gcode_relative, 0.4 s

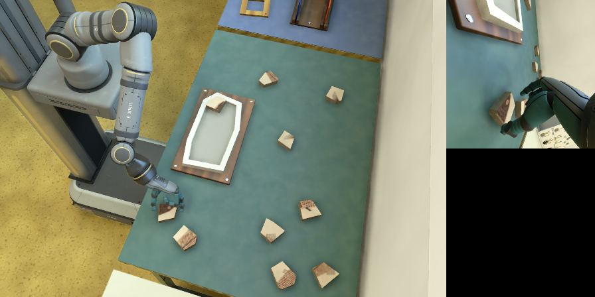R 431 -322 38, 11 -52 -85, 98 21 0, 44, tips 13 0 105, 12 78 105, 5 36 62. Base. Camera 681 -627 1025, -13 47 -87, 96 27 0

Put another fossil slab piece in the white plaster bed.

G91 G1 X-1.2 Y-2.4 Z-13.1 A0.0 B0.0 C0.4 S33.4
M100 (thumb) 0.0 3.3 0.0
M100 (index) 0.0 -4.9 0.0
